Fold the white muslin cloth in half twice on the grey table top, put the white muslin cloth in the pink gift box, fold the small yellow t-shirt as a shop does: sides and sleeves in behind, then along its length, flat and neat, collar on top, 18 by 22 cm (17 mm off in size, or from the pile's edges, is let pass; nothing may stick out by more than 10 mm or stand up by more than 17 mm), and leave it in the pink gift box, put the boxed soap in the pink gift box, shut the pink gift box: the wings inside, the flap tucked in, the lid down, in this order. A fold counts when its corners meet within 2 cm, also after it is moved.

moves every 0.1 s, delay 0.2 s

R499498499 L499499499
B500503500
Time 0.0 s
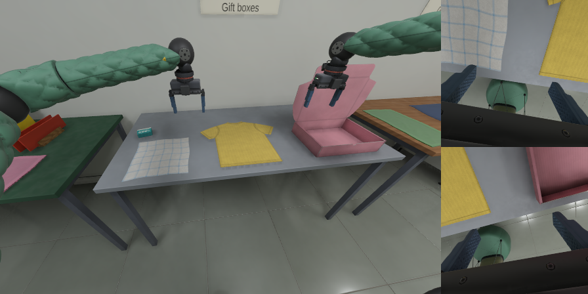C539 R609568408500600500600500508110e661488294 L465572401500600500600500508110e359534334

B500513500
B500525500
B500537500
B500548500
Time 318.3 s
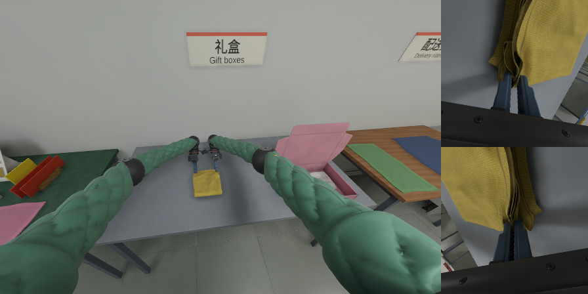C539 R492699428510578439489562578007e547607359 L456699423509579439511438422013e409610344

R501496495500500500504 L502497496500500500503
R502496495
R502497495 L500498497
hold
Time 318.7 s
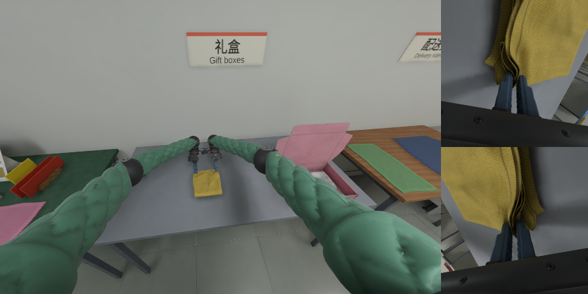C539 R493698427510578439489562578010e549607359 L456698423509579439511438422010e407610344

hold
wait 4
R501497500501500501500 L500497501
R500496504502500501500 L500496505501500500500
R500493508502500500500 L500494508502500501500
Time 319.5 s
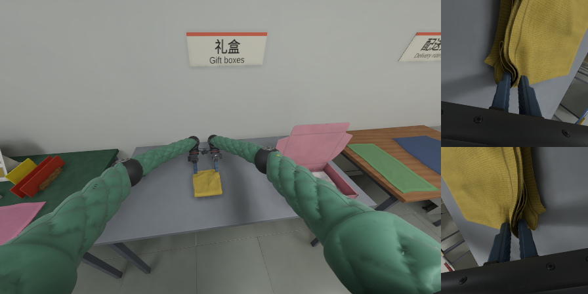C539 R493698427510578439489562578013e550607359 L456698422509579439511438422013e407610344

R499492509503500500500 L500492509504500501500
R499490508505500501500 L499490509505500501500e521492508
R501489508507500501500 L497489509507500501500
R503487506508500501500e495491503 L499487507508500501500
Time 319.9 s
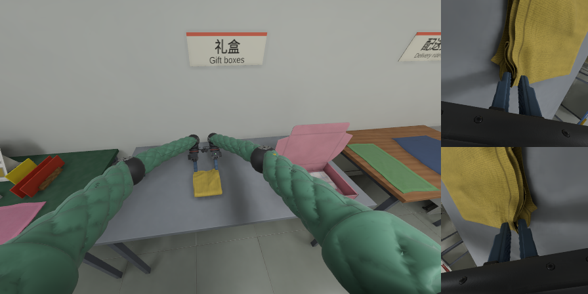C539 R492697432509581441489559580013e546604359 L456696426508581442512441420013e408607345

R503486504509500501503 L498486504509500501503
R502486501510500502500 L499487500510500501500
R502489497511500502506 L499489497510500502506
R503490494511500502500 L499490494510500502500
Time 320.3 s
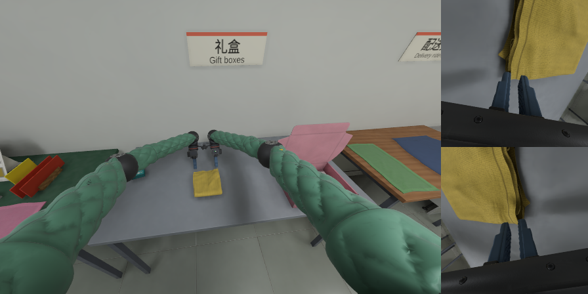C539 R492692435508587451488549586013e558599362 L455692429507587452512451413015e399603344

R503489493510500502503 L500489492510500501503
R504489491510500502500 L499489490510500501500
R504488490509500502500 L500488490509500501500e486495495
R505488490508500502500 L500488490509500501500e487494496
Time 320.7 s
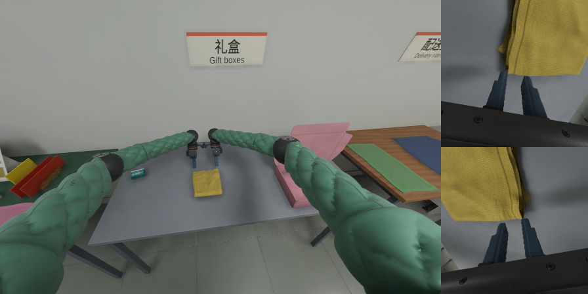C539 R493688433506594466487535593022e574595363 L454688427505594465513465407022e386600340

R504489491507500501503 L500489490508500501503
R504492492506500501500 L499492492506500501500
R502494494504500501500 L500494494503500500500
L500496497502500500500
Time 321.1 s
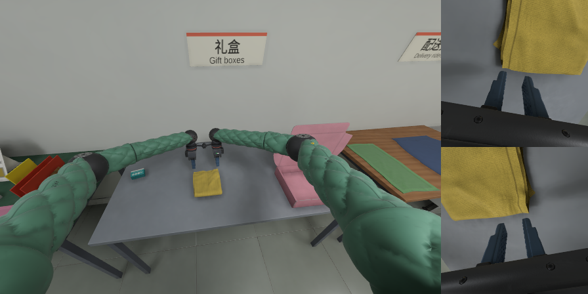C539 R494684430504597477486523596025e585592362 L454684424503597477514477404025e377597337

L501498498
R500499498 L501499499500500500500
hold
hold
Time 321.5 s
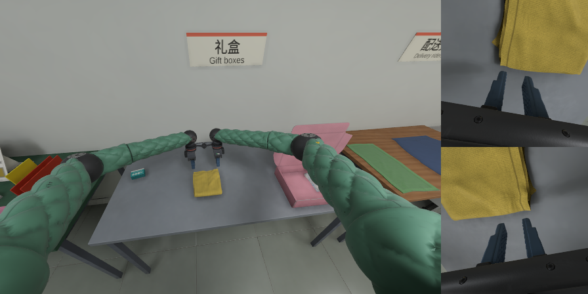C539 R495683429503598479486521597025e587592362 L454683423503598480514480403025e376597337

hold
R506497499501500500500 L503498496500496501503
R511497499502500501503 L505499494501492501507
R516496499503500502500e507500499 L508500491502488502500
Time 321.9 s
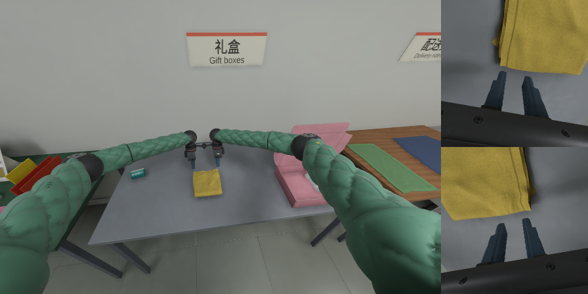C539 R495683429503598479486521597025e587592362 L454683423503598479514479403025e376597337

R519496499503500502505 L510499490502486502505
R520495499504500502500 L510499490502485503500
R519496497504501502500 L509500491502485503504
R518496496503501503500 L509501491502484503500
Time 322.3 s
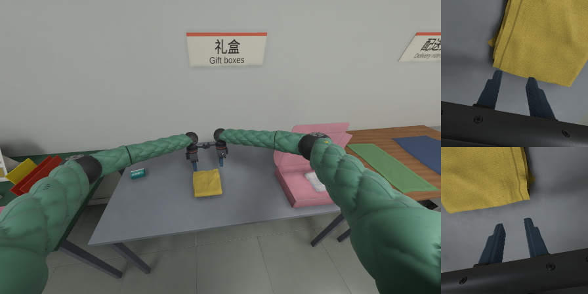C539 R501682429501599483485517597030e594590361 L457684420504598482532482407037e374598335

R518496496503500502504 L509501491502484502505e506505501
R517496495503500502500 L509501491502485502500e506505501
R516496494504500502500 L509501491502485502504e507505502
R517496493504500502500 L509501491502484502500
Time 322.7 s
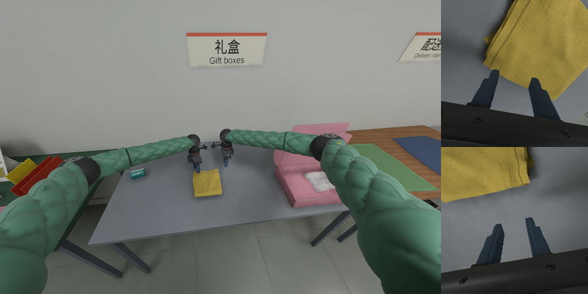C539 R509681428498599489485511598034e606589357 L461685416503599486555487417046e373599334

R516496493504500502504 L509500492502484503505
R515496493503501502500 L508501492502485503500
R515497493503501503500 L508502493502485502504
R513496492503500502500 L506502494502485502500
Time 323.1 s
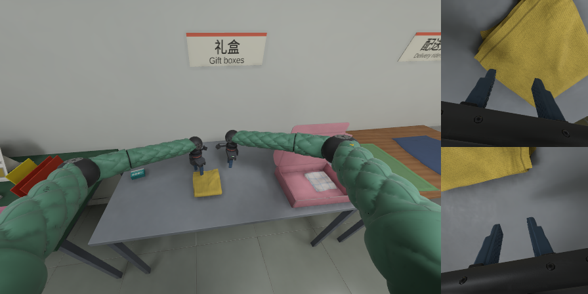C539 R516680425495600494486505599038e615588353 L464686413502599490573492432055e373600334

R514497491504500502504e512500494 L506502494502484502506
R513496489504500502500 L508501494502484502500
R515496486504500501500 L508502494502485501505
R515496481504500501500 L509503494501485501500
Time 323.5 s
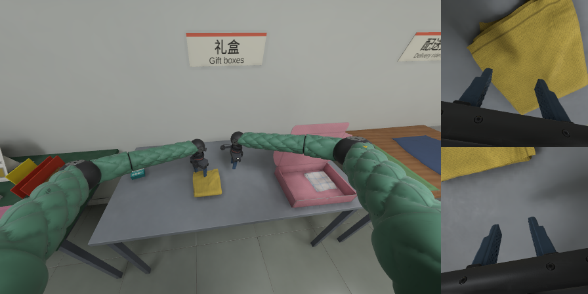C539 R521680423492600499486500599042e622588350 L467687411501600493585495448065e373602333

R515496477504500500503 L508505494501484501505e511508503
R516496473505500500500 L509505494502484501500
R514496471505500501500 L508504494502485501505
R515496468505500501500e521499485 L508505494502484500500
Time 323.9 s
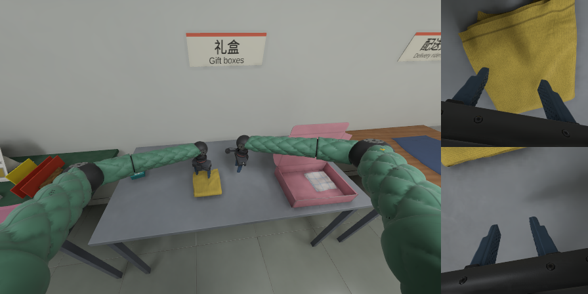C539 R528678414491599506486492599045e634586343 L471689409501600496596498470075e374605333

R513496468504500501503 L507505495501484500506
R512496469504500500500 L506505496501485501500
R512498468504500500500 L505505497502484501505
R510498470505500501500 L504505497502484501500
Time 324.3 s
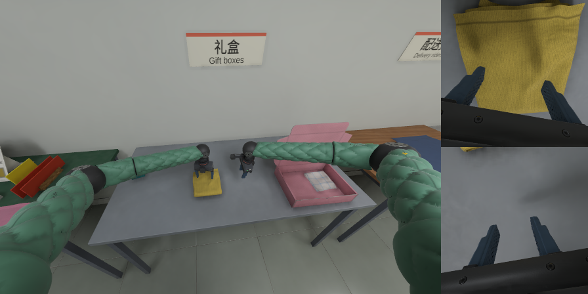C539 R534677401489599513486486598048e645584335 L474692408501600498600499493086e376608333

R508498471505500501503 L502505498502485500500e509507501
R508498470506500501500 L501506498501490500500
R509499468507500501500 L499508499
R509501464508500501500 L499510498500499500500
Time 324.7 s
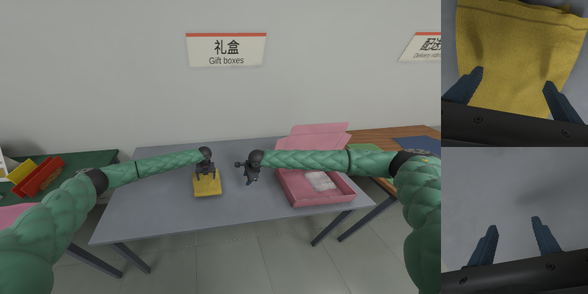C539 R538677391488597519487479597051e652585329 L475694407500600500599500512091e376611332

R509501463509500501503e517503480 L499509499
R508502463509500501500 L499509499
R507503465509500501500 L499510499
R504504472508499501500 L499508499
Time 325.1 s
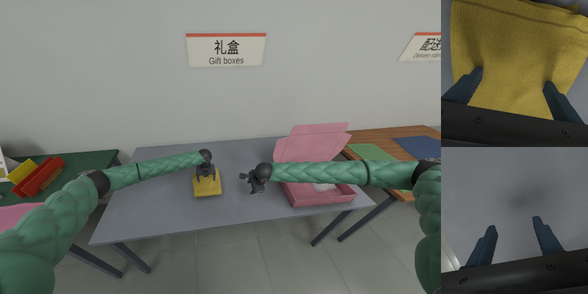C539 R542678375486594533487466593054e662586317 L475699407500600500599500514091e378613332

R502503481506500501500 L499505499
R500501490 L499502499
L499501499
hold
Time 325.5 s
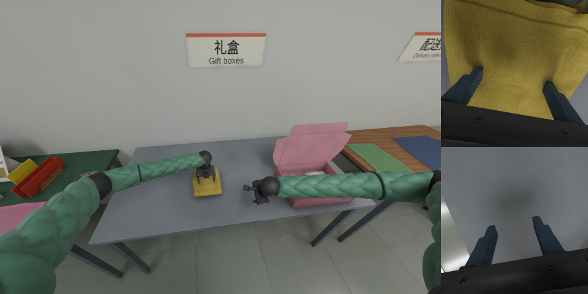C539 R543679367485590541488458590054e666589311 L475702408500600500599500514091e378615332

hold
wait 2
R499499498
R498499498
hold
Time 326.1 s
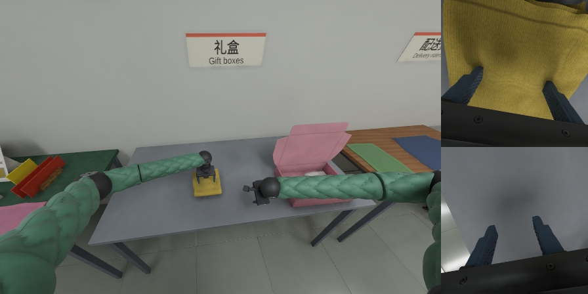C539 R544679367485590540488458590054e666589311 L475702408500600500599500514091e378615332

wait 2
L500500499
L500501499
L499502499
hold
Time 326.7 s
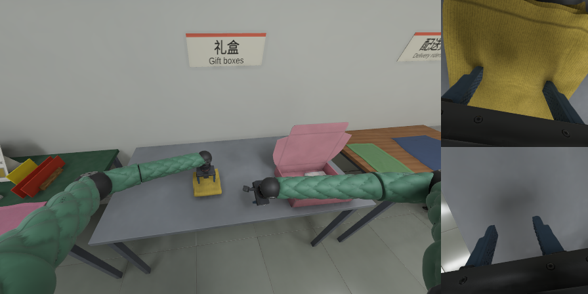C539 R543679366485590540488458590054e666589311 L475702408500600500599500514091e378615332

hold
L500502499
hold
hold
hold
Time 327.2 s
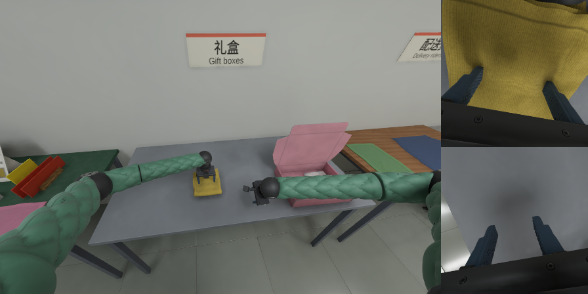C539 R543679367485590540488458590054e666589312 L475702408500600500599500514091e379615332

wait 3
L499502498500502500500
L498502497500505499500
L498502496501507499500
L499502495501508500500
L499502495500508500500
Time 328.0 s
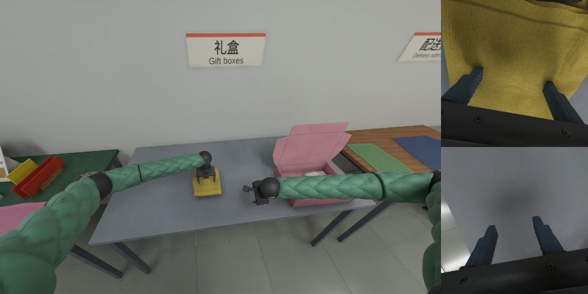C539 R543679367485590540488458590054e666589311 L475702408500600500600500509091e378615332

L499502495500509500500
L499502494500509500500
L500502494500509500500
L499502495500510500500
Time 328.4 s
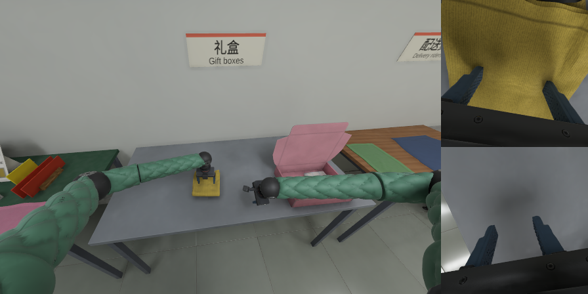C539 R543679366485590540488458590054e666589312 L475702406500600501600500497091e377614332

L499502495500510499500
L499502494499510499500
L500502494499511500500
L500502494500511500500
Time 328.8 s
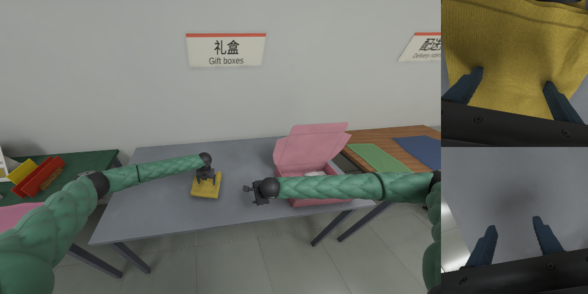C539 R543679367485590540488458590054e666589312 L475702405500600501599500485091e377614332

L500502494500511500500
L500502494500511500500
L500502494500512500500
L500502494500512499500
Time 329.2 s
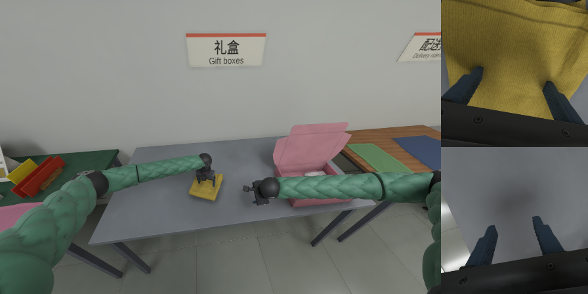C539 R543679367485590540488458590054e666589312 L476702403500600500596500471091e376613332

L500502494500512499500
L500502493500512500500
L500502493499513500500
L500502493499513500500
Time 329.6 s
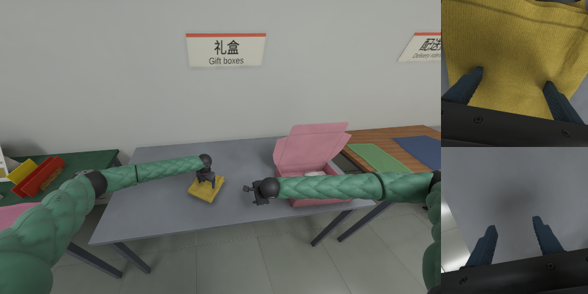C539 R543679367485590540488458590054e666589312 L476702401500600501589500454091e375612332

L500502493500513500500
L501502493500513500500
L500502493500513500500
L500502493500513499500
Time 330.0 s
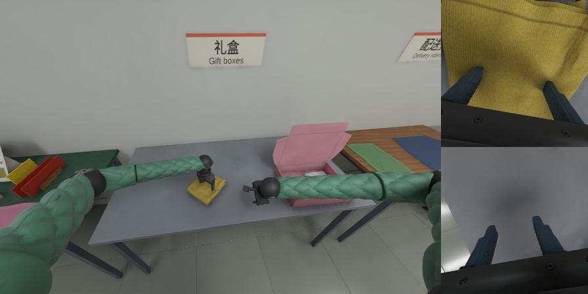C539 R543679367485590540488458590054e666589311 L476702399500600501579501438091e375611332

L500502493499513499500
L500503493499513500500
L500502493500514500500
L500502493500514500500
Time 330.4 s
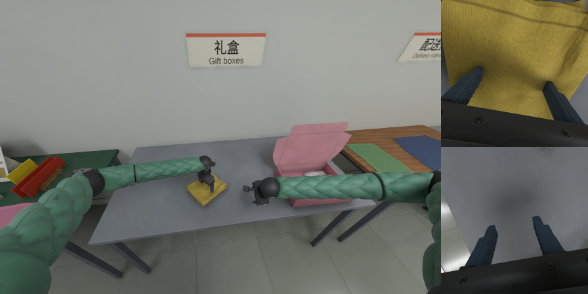C539 R543679367485590540488458590054e666589312 L476702398500600500568500427092e374610332

L500502493500514500500
L500502493500514500500
L500502493499514500500
L500502493499514500500
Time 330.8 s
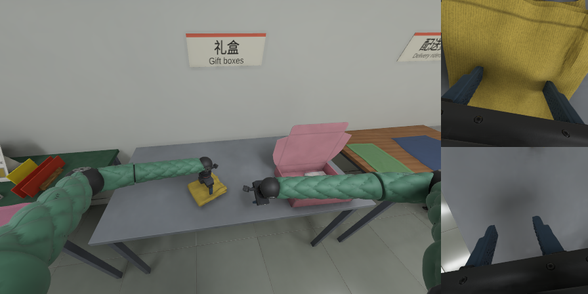C539 R543679367485590540488458590054e666589312 L477702395500600501551501414091e373609332

L500502493500514500500
L500502492500514500500
L499503492500514500500
L499502493500515500500
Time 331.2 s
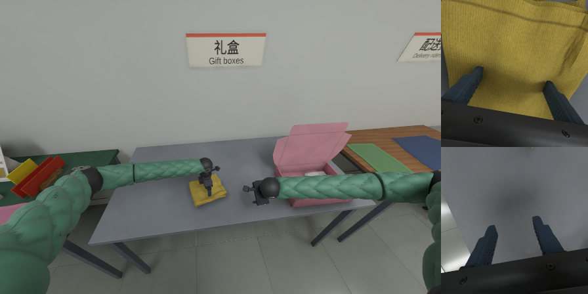C539 R543679367485590540488458590054e666589311 L477702393500600501533501406091e373607332

L500502493499514500500
L500503494499510500500
hold
L499502497500502500500
